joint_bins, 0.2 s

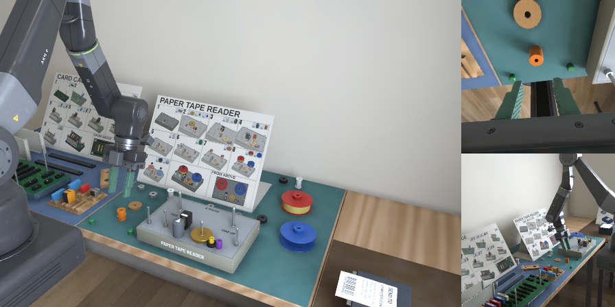R joints -7 52 103 4 46 5, 404 -15 837, -34 1 -94, -3 -100 0, 41. Torso joints 510. Base. Camera -280 -650 1389, 82 37 -43, 42 -91 4

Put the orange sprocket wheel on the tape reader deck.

126 142 125 128 117 125 94 128 128 128 128
